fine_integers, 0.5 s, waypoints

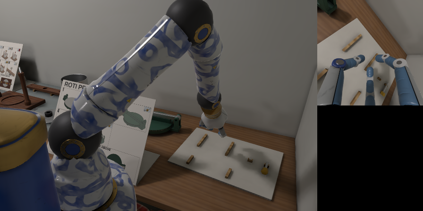R 500 -354 118, 60 -22 -77, -11 -97 20, 30, tips 0 -23 146, 20 12 146, -20 11 146. Base. Camera -388 -242 640, 89 12 -44, 14 -99 1
50037,-35369,11804,27620,-538,9451,3001,0,-2292,14628,2010,1155,14603,-1994,1129,14617,0,0,0

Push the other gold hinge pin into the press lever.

42653,-47513,10804,28759,-8009,5386,2978,0,-2340,14611,2059,1184,14654,-1968,1087,14626,-6,-22,1
